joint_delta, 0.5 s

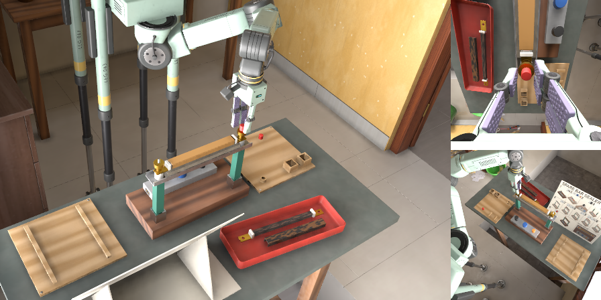R joints -59 115 72 98 62 102 42, 684 29 278, 0 0 -100, -100 -3 0, 26. Torso joints 621. Base. Camera 1526 -690 1166, -58 46 -67, 55 83 10

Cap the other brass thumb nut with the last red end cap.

R498512485479488520511504 B500500500
